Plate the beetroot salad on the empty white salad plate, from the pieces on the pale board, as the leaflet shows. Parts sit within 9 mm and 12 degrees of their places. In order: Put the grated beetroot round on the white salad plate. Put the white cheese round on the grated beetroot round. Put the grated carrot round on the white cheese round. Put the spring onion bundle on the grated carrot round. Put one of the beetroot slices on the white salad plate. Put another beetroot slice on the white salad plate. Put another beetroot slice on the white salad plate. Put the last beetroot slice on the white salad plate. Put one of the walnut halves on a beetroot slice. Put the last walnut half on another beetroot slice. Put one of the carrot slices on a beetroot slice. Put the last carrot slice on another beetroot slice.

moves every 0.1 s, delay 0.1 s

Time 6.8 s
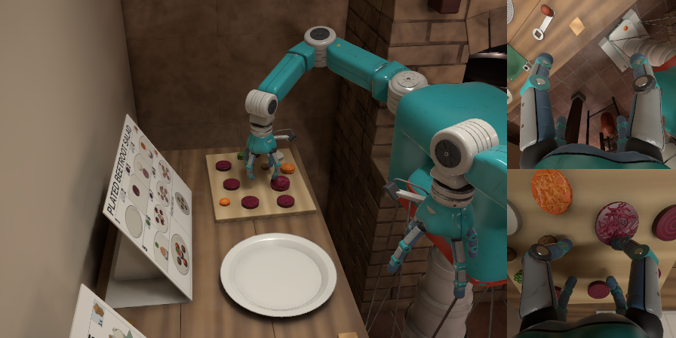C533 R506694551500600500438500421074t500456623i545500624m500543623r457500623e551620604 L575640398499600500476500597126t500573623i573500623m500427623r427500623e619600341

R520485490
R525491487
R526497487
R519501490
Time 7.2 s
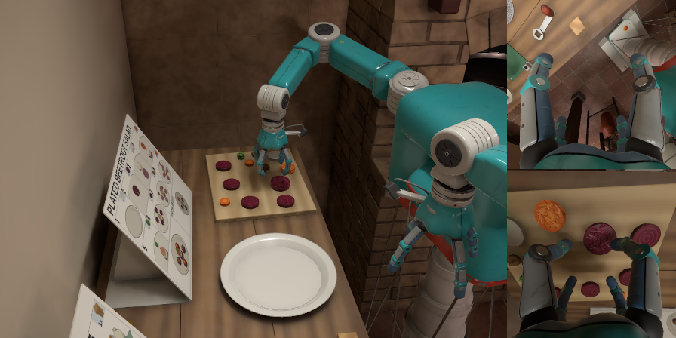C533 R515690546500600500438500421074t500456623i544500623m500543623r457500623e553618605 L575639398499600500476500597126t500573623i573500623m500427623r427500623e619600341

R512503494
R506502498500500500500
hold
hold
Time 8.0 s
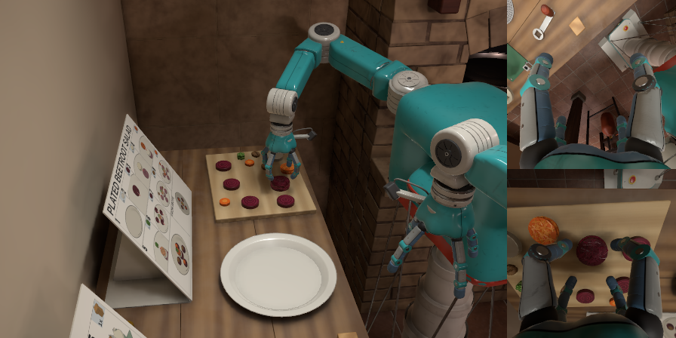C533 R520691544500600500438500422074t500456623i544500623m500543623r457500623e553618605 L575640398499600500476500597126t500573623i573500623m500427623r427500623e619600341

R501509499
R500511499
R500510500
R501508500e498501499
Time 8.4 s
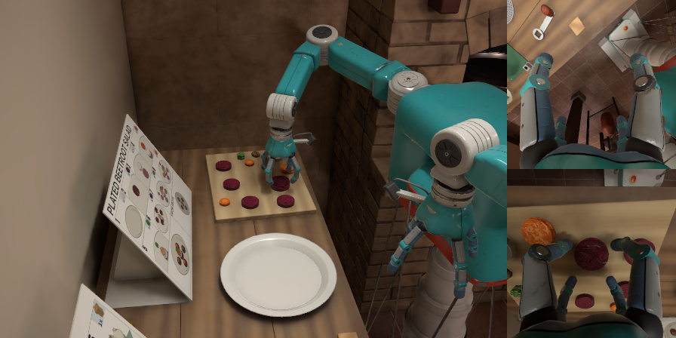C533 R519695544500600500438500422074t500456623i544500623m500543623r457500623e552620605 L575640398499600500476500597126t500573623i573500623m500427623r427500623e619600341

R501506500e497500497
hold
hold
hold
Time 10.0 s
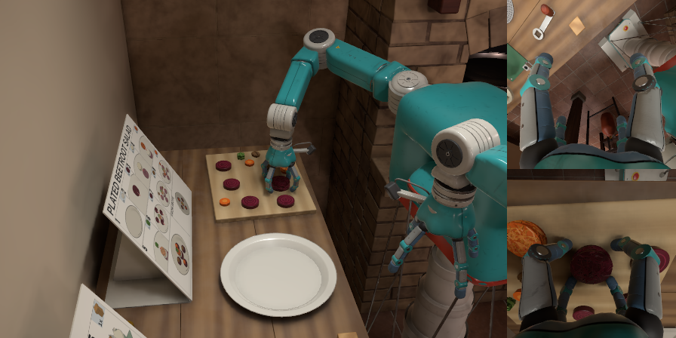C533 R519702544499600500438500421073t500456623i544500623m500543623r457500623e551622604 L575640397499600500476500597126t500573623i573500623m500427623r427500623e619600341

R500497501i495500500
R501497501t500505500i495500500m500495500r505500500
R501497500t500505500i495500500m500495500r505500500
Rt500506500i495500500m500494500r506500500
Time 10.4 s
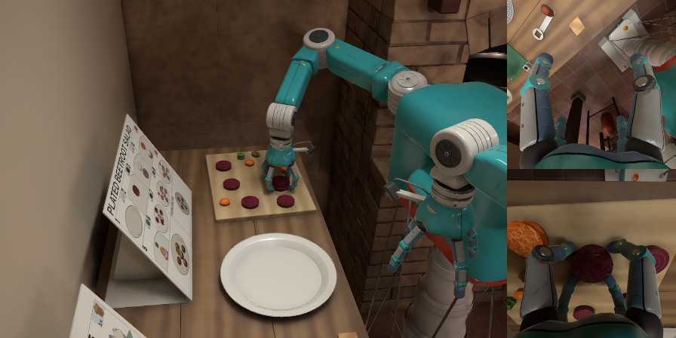C533 R519701544500600500438500421062t500462624i538500623m500538623r462500623e551622604 L575640398499600500476500597126t500573623i573500623m500427623r427500623e619600341

Rt500506500i495500500m500494500r505500500
Rt500506500i495500500m500494500r506500500
Rt500501500i499500500m500499500r506500500
Rt500504499i495500499m500494499r505500499
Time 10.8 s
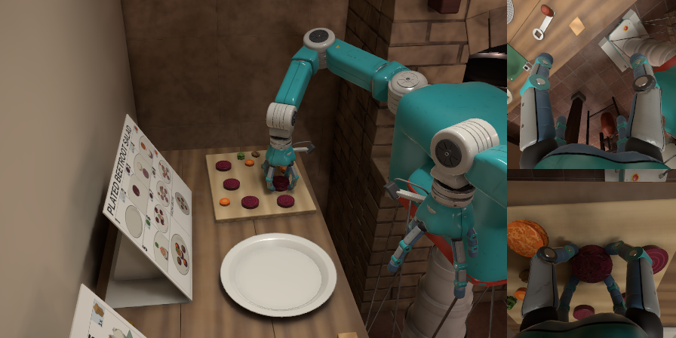C533 R519701544500600500438500422054t500466624i535500624m500534624r466500624e551622604 L575639398499600500476500597126t500573623i573500623m500427623r427500623e619600341

R500496500t500505498i494500498m500493498r506500498
R501492499i493500498r505500498
R501487496
R500485491i494500499
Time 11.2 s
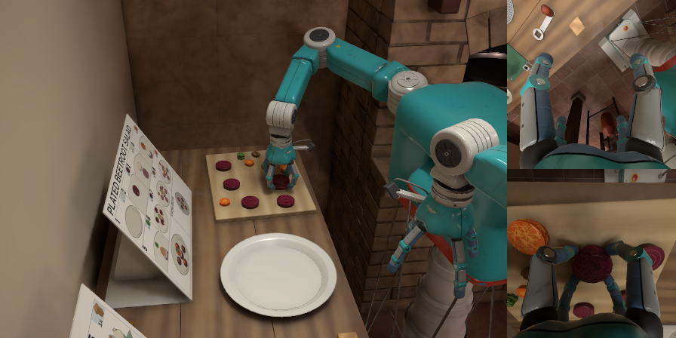C533 R519699544500600500438500422054t500467623i534500623m500534624r467500623e551621604 L575639398499600500476500597126t500573623i573500623m500427623r427500623e619600341

R499487479
R498489466
R496492456
R496495450e468504463
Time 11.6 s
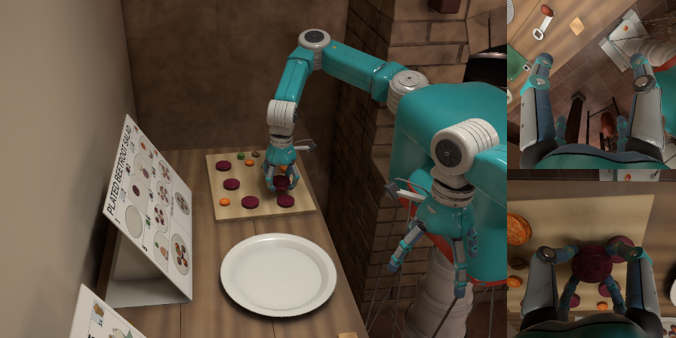C533 R519694532500600500438500421053t500467623i535500623m500533624r467500623e546621599 L575639398499600500476500597126t500573623i573500623m500427623r427500623e619600341

R497498448e469505459
R497498448e472505456
R497499448
R497499447
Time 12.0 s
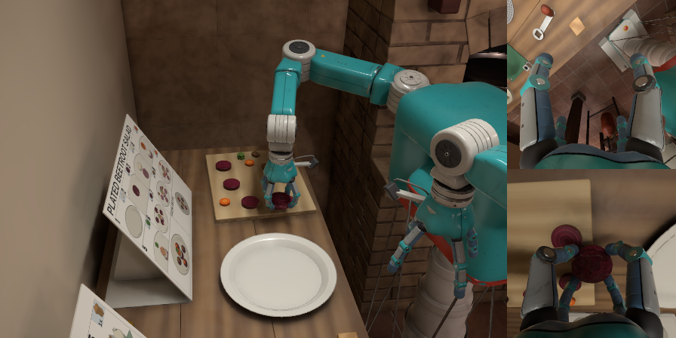C533 R518694510500600500438500422053t500467623i535500623m500533623r467500623e533623581 L575640398499600500476500597126t500573623i573500623m500427623r427500623e619600341

R496498448
R496498449
R497499448
R497499448
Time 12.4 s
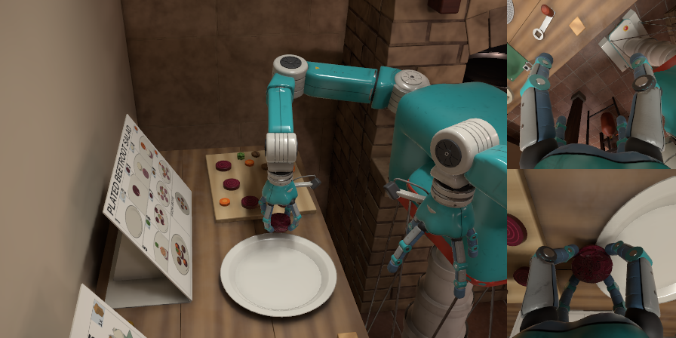C533 R516694487500600500438500422053t500467623i535500623m500533623r467500623e526626560 L575639398499600500476500597126t500573623i573500623m500427623r427500623e619600341

R496498448e497503447
R497499449e501502449
R498501456
R498503465
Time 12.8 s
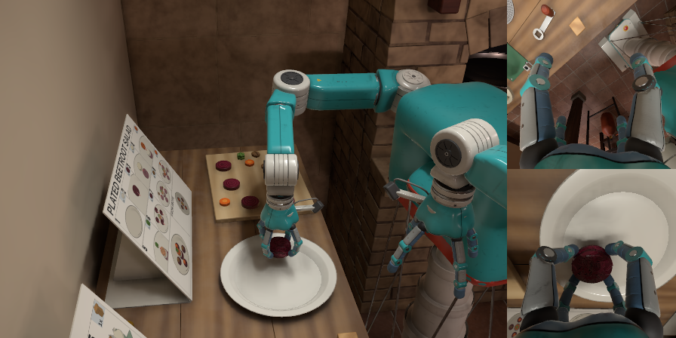C533 R515694464501600500438501422053t500467623i535500623m500533623r467500623e525628537 L575639397499600500476500597126t500573623i573500623m500427623r427500623e619600341

R499505478
R500505489
R500503497500500501500
hold
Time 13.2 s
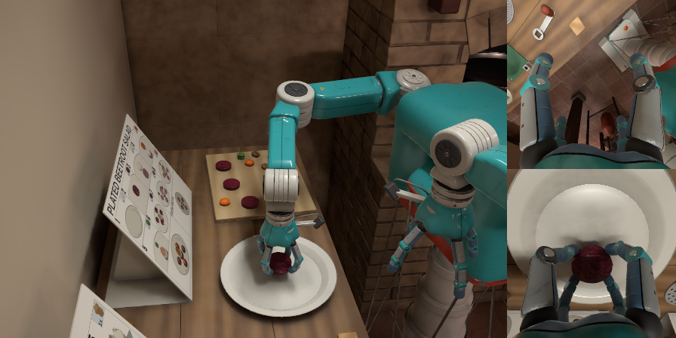C533 R515697456500600500438500422053t500467623i535500623m500533623r467500623e527631526 L575640397499600500477500597126t500573623i573500623m500427623r427500623e619600341

hold
hold
hold
R499506500
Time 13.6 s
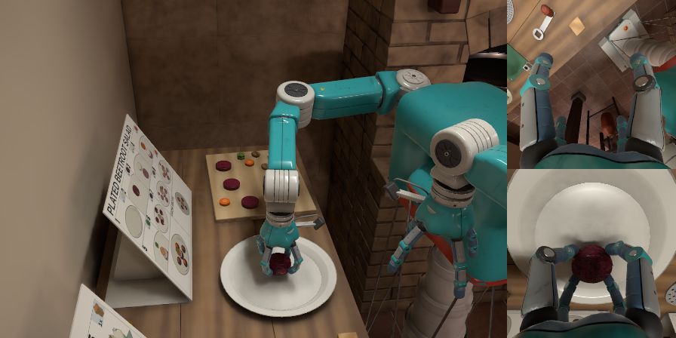C533 R515697456500600500438500422053t500467623i535500623m500533623r467500623e527631526 L575640398499600500476500597126t500573623i573500623m500427623r427500623e619600341

R498513500
R499514500
R500511500
R501507500
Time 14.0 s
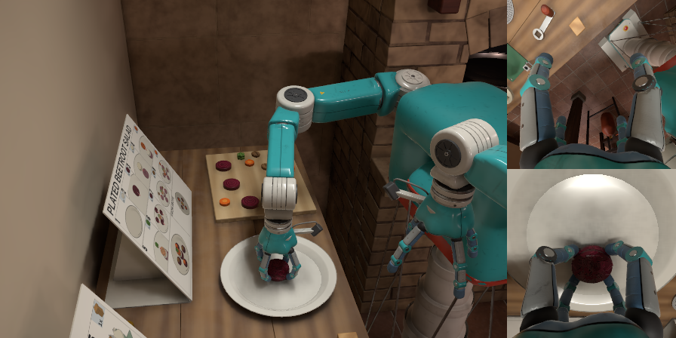C533 R514702456500600500438500422053t500467623i535500623m500533623r467500623e527634525 L575640397499600500476500597126t500573623i573500623m500427623r427500623e619600341

R501504500
hold
hold
hold
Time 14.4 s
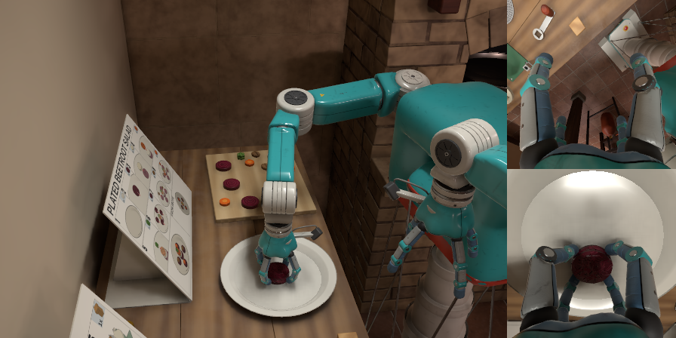C533 R514704456500600500438500422053t500467623i535500623m500533623r467500623e527636525 L575640397499600500476500597126t500573623i573500623m500427623r427500623e619600341

Rt500502499i497500499m501497499r502500499
Rt500499500i499500500m500499500r501500500
Rt500498500i502500500m500501500r499500500
Rt500497500i503500500m500503500r497500500
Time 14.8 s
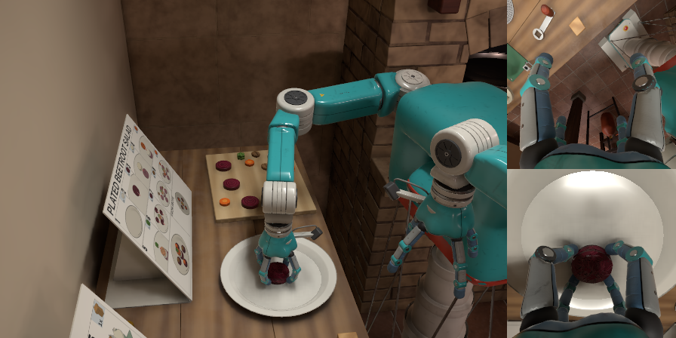C533 R514704456500600500438500422055t500465623i535500623m500534623r466500623e527636525 L575640397499600500476500597126t500573623i573500623m500427623r427500623e619600341

R501496501t500496500i504500500m500504500r496500500
R501494501t500495500i505500500m500506500r494500500
R501488501i503500500
R501482503i502500500
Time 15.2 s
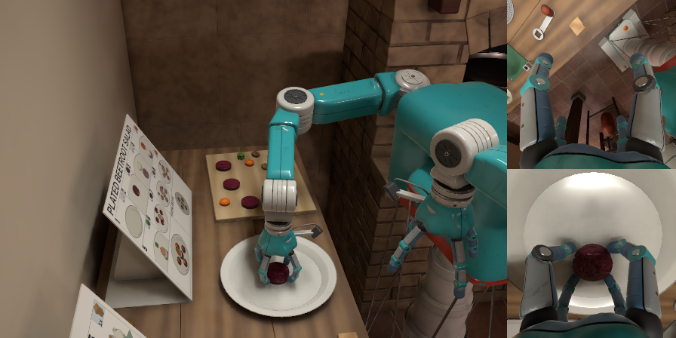C533 R514703456500600500438500422064t500461623i539500623m500539624r462500623e527635525 L575640397499600500476500597126t500573623i573500623m500427623r427500623e619600341

R501476511
R502472521500501500500e496479524
R502475535500503500500
R503481545500503500500
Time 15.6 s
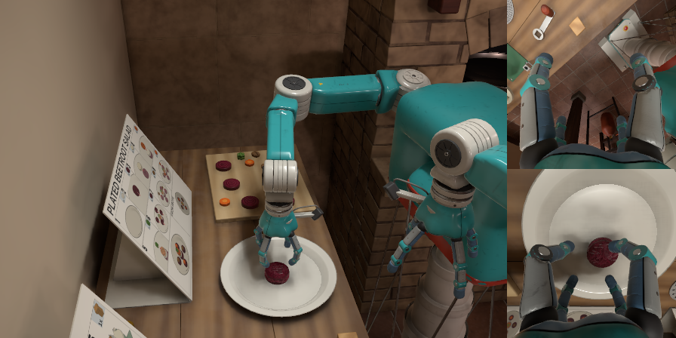C533 R514692462499600500437500422068t500460623i540500623m500541623r460500623e526629531 L575639397499600500476500597126t500573623i573500623m500427623r427500623e619600341

R504489550500503499500
R504494551500503499500
R503497552500503500500
R503498552500503500500e509494549
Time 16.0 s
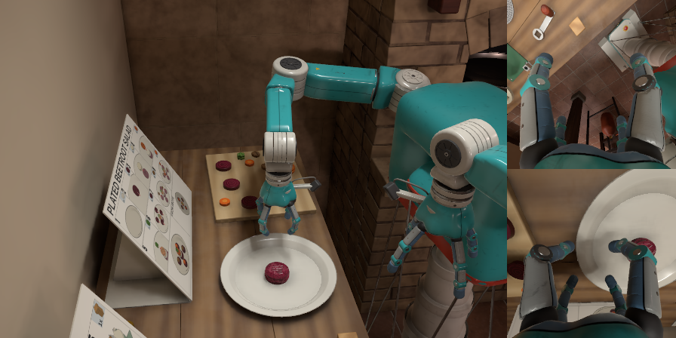C533 R515689484500600499433499425068t500460623i540500623m500541623r460500623e525625552 L575640397499600500477500597126t500573623i573500623m500427623r427500623e619600341

R504499551501503499500e513493546
R504498551501503500500e516494544
R504499551500503500500e520496545
R504499551e524495545
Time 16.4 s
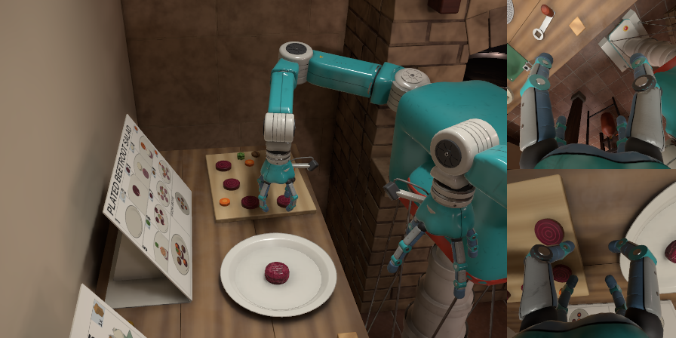C533 R515688507499600500430499429068t500460623i540500623m500541623r460500623e530622574 L575640397499600500476500597126t500573623i573500623m500427623r427500623e619599341

R504499551500502499500e527494543
R503498551501503500500
R503498552501503500500
R503499551500503500500
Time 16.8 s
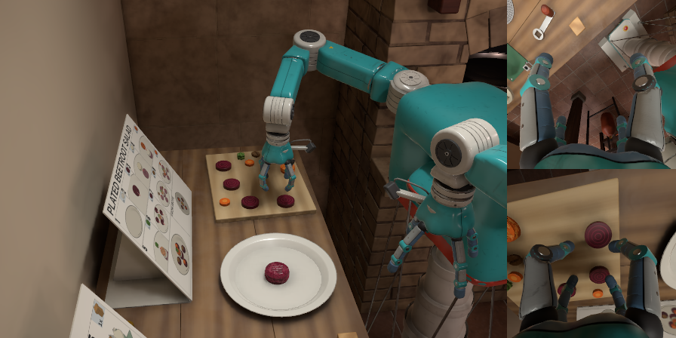C533 R516688530499600500427499431068t500460623i540500623m500541623r460500623e541620593 L575639398499600500476500597126t500573623i573500623m500427623r427500623e619600341

R503499551500503500500
R503499551500503500500
R504499551500503500500
R504499552500503500500
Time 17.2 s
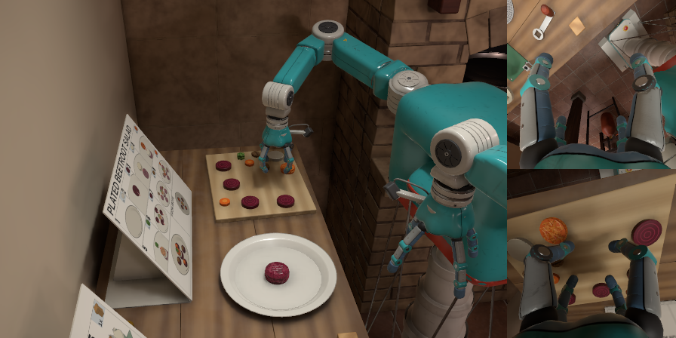C533 R517689552499600499424499434068t500460623i540500623m500541623r460500623e556617607 L575640398499600500476500597126t500573623i573500623m500427623r427500623e619600341

R503499552501503500500
R503499550501503500500
R503500544500503499500
R502501536500503500500
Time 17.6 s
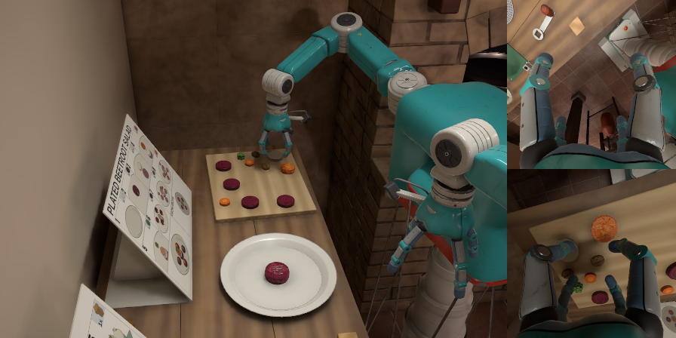C533 R518689574500600500422500438068t500460623i540500623m500541623r460500623e571613615 L575640398499600500476500597126t500573623i573500623m500427623r427500623e619600341

R501502524
R501502514501501500500
R501501507
R500499502500501500500
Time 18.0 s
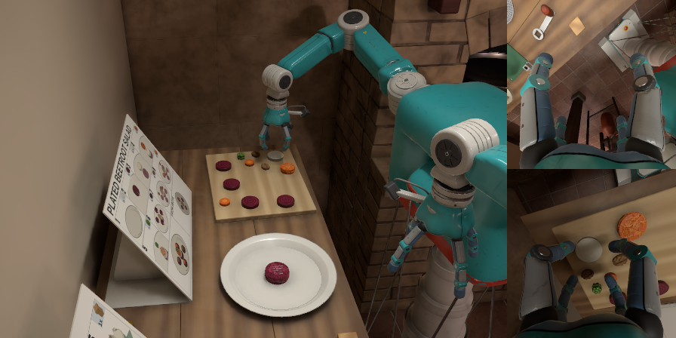C533 R518690584500600500420500440068t500460623i540500623m500541623r460500623e577612617 L575640398499600500476500597126t500573623i573500623m500427623r427500623e619600341

hold
hold
hold
R501506502
R501514503
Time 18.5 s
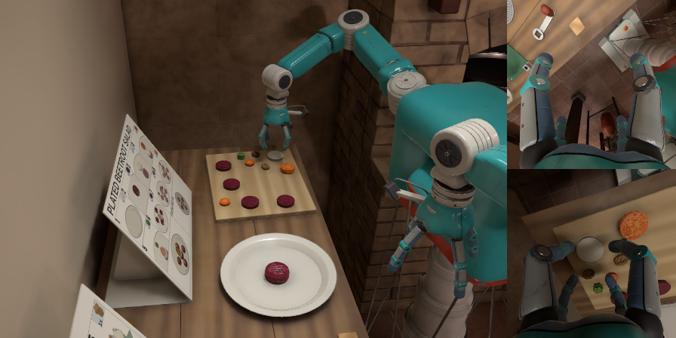C533 R518690584500600500420500440068t500460623i540500623m500541623r460500623e577612617 L575640398499600500476500597126t500573623i573500623m500427623r427500623e619600341

R501518503
R501517501
R501512500
R501507500
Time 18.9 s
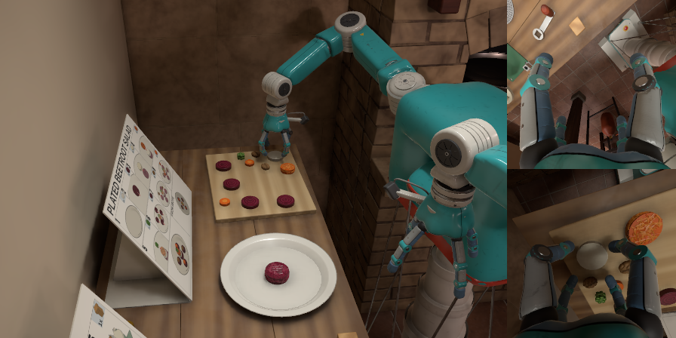C533 R518697585500600500420500440068t500460623i540500623m500541623r460500623e575614617 L575639398499600500476500597126t500573623i573500623m500427623r427500623e619600341

R500503500
R500500500
hold
hold
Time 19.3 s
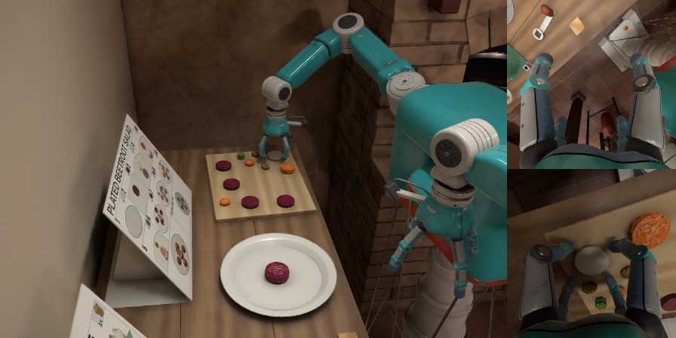C533 R518700585500600500420500440068t500460623i540500623m500541623r460500623e574614617 L575639398499600500476500597126t500573623i573500623m500427623r427500623e619600341

hold
R501502500t500505500i495500500m500495500r505500500
R502506500
R502506500t500505500i495500500m500495500r505500500
R501503500t500505500i495500500m500494500r505500500
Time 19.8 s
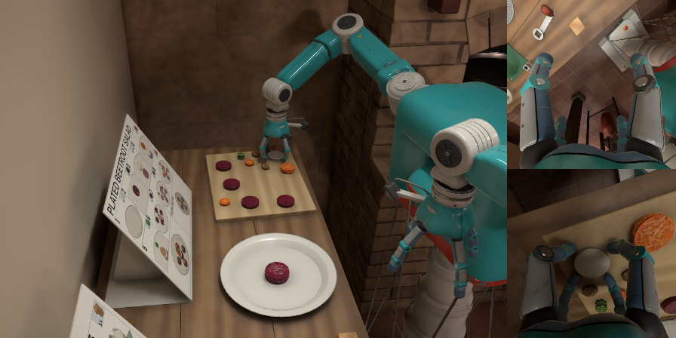C533 R518701585500600500420500440060t500464623i537500623m500537624r463500623e574615617 L575640398499600500476500597126t500573623i573500623m500427623r427500623e619600341

Rt500505500i495500500m500494500r505500500
Rt500505500i495500500r505500500
R501501500t500505500i495500500m500494500r505500500
Rt500505500i495500500m500494500r505500500
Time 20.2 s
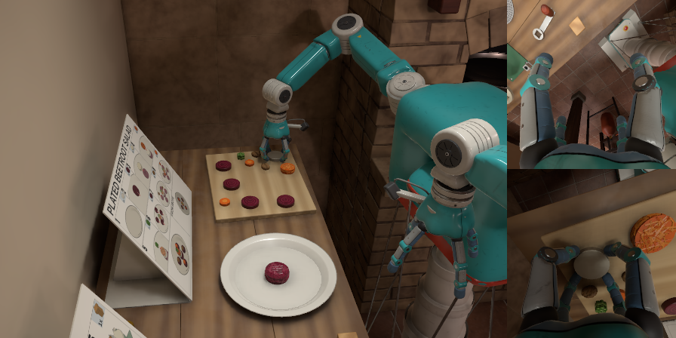C533 R518702585499600500420499440050t500469623i532500623m500533623r468500623e574615617 L575640397499600500476500597126t500573623i573500623m500427623r427500623e619600341

Rt500501500i499500500m500494500r501500500
R501500500t500502499i497500499m500497499r503500499
R501498500t500505498i494500498m500494498r506500498
R501494500
R501487498
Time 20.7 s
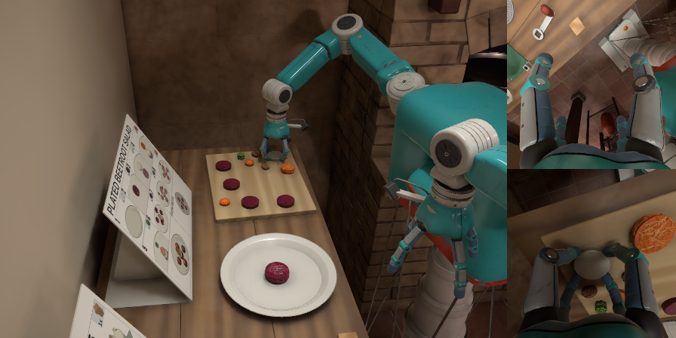C533 R518701585500600500420500440047t500471623i530500623m500531623r470500623e574615617 L575640398499600500476500597126t500573623i573500623m500427623r427500623e619600341

R500482493t500504499
R499480481
R499481468
R498485456e478501491
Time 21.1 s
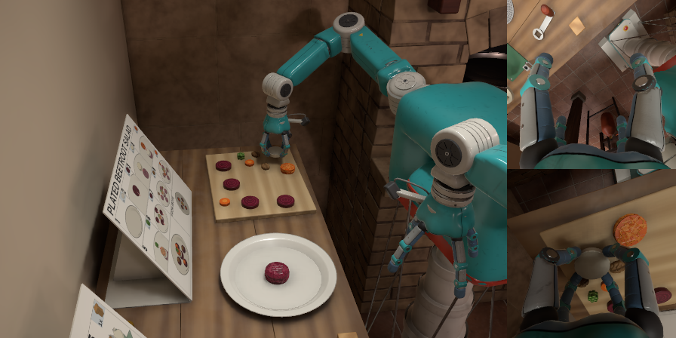C533 R518694579500600500420500440046t500471623i530500623m500531623r470500623e574614617 L575639398499600500476500597126t500573623i573500623m500427623r427500623e619600341

R497490449
R497494446
R498497444
R498498444
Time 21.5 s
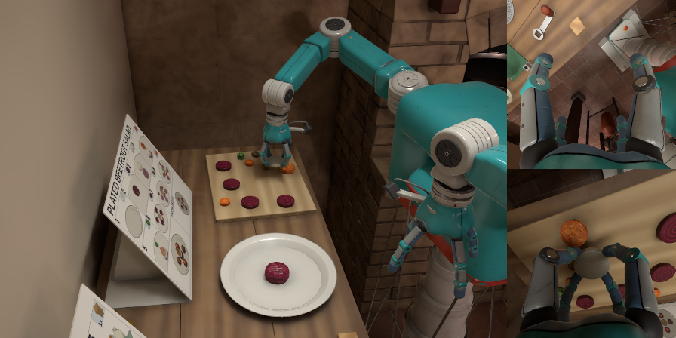C533 R517691556500600500420500440046t500471623i530500623m500531623r470500623e562616611 L575640398499600500476500597126t500573623i573500623m500427623r427500623e619600341

R498499445
R498499444e461507466
R497499445e463505462
R497498445
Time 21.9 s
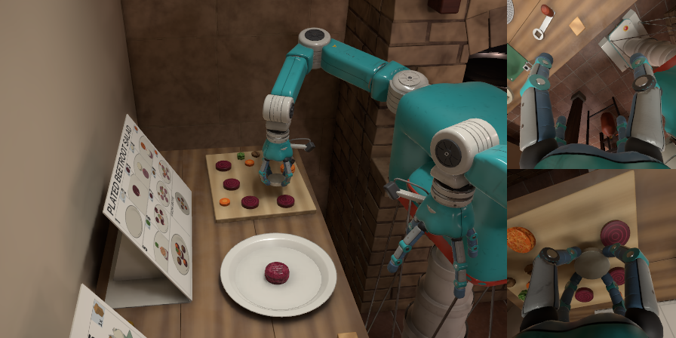C533 R517691531500600500420500440046t500471623i530500623m500531623r470500623e546620598 L575639398499600500476500597126t500573623i573500623m500427623r427500623e619600341

R498499445
R498498445
R498498445
R498499445
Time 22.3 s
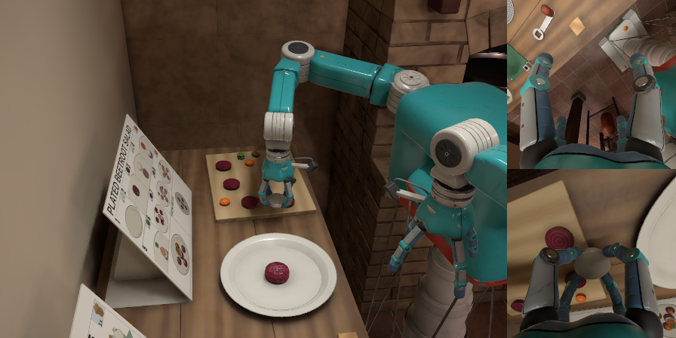C533 R516691507500600500420500441046t500471623i530500623m500531623r470500623e532623579 L575639397499600500476500597126t500573623i573500623m500427623r427500623e619600341

R498499445e483503447
R497498445
R497499444
R497499445
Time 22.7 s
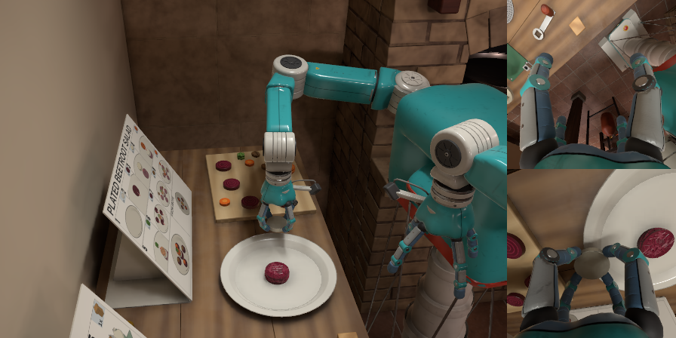C533 R515691482500600500420500440046t500471623i530500623m500531623r470500623e525625556 L575640397499600500476500597126t500573623i573500623m500427623r427500623e619601342

R498500447
R499500454
R499500463e505502463
R499501476
